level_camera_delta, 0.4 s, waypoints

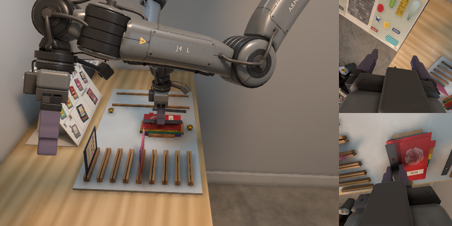R -11 598 1044, 0 100 0, 1 0 100, 21. L -201 319 472, -11 93 -36, -30 31 90, 94. Base. Camera 1496, 2 48 88, 100 -4 0

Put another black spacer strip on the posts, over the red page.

R499500500500498500479 L500500499 B500500500
